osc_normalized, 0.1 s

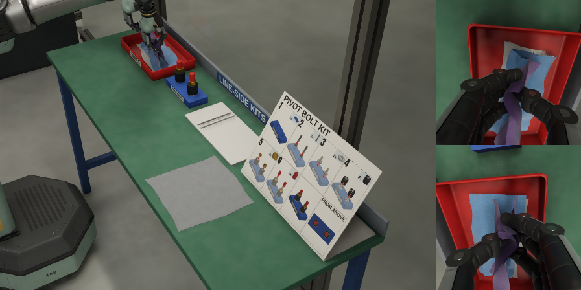R 644 -103 110, 13 1 -99, -99 2 -13, 0, tips 0 -8 143, 23 0 143, 0 8 148, -23 -4 144. L 648 77 112, 13 0 -99, 99 -1 13, 0, tips 0 14 143, 23 8 143, 0 -3 147, -23 5 143. Base. Camera -161 -1881 1224, 40 65 -64, 85 -52 0

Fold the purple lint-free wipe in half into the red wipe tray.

[-0.025, 0.001, 0.049, -0.003, -0.007, 0.001, 1.00, 0.000, 0.000, 0.000, 0.000, 0.000, 0.000, 0.000, 0.000, 0.000, 0.000, 0.000, 0.000, -0.026, 0.000, 0.045, 0.000, 0.000, 0.000, 1.00, 0.000, 0.000, 0.000, 0.000, 0.000, 0.000, 0.000, 0.000, 0.000, 0.000, 0.000, 0.000, 0.000, 0.000, 0.000]
